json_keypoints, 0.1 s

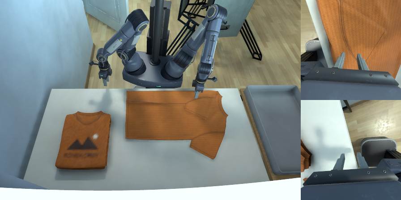R 269 -306 66, 17 0 -99, -99 0 -17, 38. L 266 322 66, 17 0 -98, 98 0 17, 38. Base. Camera 1057 84 1132, -54 -5 -84, -15 99 3
{"right": {"points": [247.8, -306.2, 184.4, 297.2, -306.1, 71.3, 239.8, -306.0, 61.2]}, "left": {"points": [244.6, 322.1, 184.0, 294.1, 322.2, 70.9, 236.9, 322.2, 60.8]}, "base": [0.0, 0.0, 0.000]}

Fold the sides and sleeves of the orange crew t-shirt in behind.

{"right": {"points": [252.7, -298.6, 186.3, 301.9, -296.7, 73.0, 244.4, -297.0, 63.1]}, "left": {"points": [253.3, 323.1, 185.7, 302.5, 325.0, 72.5, 245.3, 324.6, 62.5]}, "base": [0.0, 0.1, 0.000]}
